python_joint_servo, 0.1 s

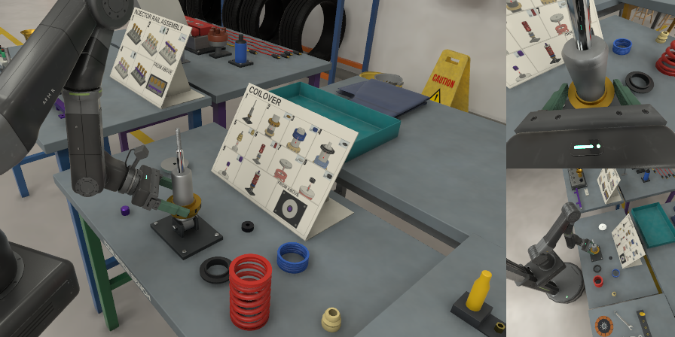R joints 11 64 123 -133 66 7, 473 -185 106, 42 -76 -49, -87 -49 0, 85. Torso joints 482. Base. Camera -267 -629 724, 80 29 -52, 35 -94 2
arm.servo_j([0.190, 1.126, 2.152, -2.320, 1.145, 0.114])
arm.gripper.move(0.085)
torso.move(0.482)
base.move(0.000, 0.000, 0.000)

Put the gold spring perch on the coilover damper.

arm.servo_j([0.033, 1.116, 2.037, -1.820, 1.057, 0.011])
arm.gripper.move(0.075)
base.move(0.000, 0.000, -0.001)
